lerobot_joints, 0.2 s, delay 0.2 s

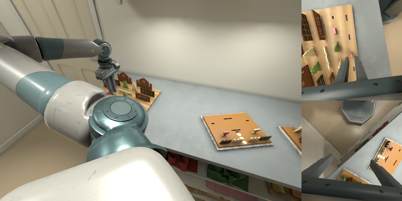R joints 104 17 -84 89 -77 100 -106, 600 -25 300, 0 0 -100, 0 100 0, 128. L joints 75 138 -90 115 -84 77 -70, 76 712 130, 0 -1 -100, -73 -68 1, 18. Torso joints 755. Base. Head 69 43. Camera 82 80 605, 26 68 -68, 93 -36 0
{"right_j1.pos": 104.0, "right_j2.pos": 17.2, "right_j3.pos": -84.2, "right_j4.pos": 89.1, "right_j5.pos": -76.6, "right_j6.pos": 99.9, "right_j7.pos": -106.2, "right_grip.pos": 100, "left_j1.pos": 75.1, "left_j2.pos": 137.5, "left_j3.pos": -89.7, "left_j4.pos": 115.2, "left_j5.pos": -84.0, "left_j6.pos": 76.7, "left_j7.pos": -70.2, "left_grip.pos": 14, "t1.pos": 754.7, "forward.pos": 0.0, "left.pos": 0.0, "turn_left.pos": 0.0, "pan.pos": 69.0, "tilt.pos": 43.0}

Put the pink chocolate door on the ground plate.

{"right_j1.pos": 104.0, "right_j2.pos": 17.2, "right_j3.pos": -84.2, "right_j4.pos": 89.2, "right_j5.pos": -76.6, "right_j6.pos": 99.9, "right_j7.pos": -106.2, "right_grip.pos": 100, "left_j1.pos": 75.4, "left_j2.pos": 137.8, "left_j3.pos": -91.4, "left_j4.pos": 114.2, "left_j5.pos": -84.8, "left_j6.pos": 75.7, "left_j7.pos": -72.0, "left_grip.pos": 14, "t1.pos": 754.7, "forward.pos": 0.1, "left.pos": 0.0, "turn_left.pos": 0.0, "pan.pos": 69.0, "tilt.pos": 43.0}
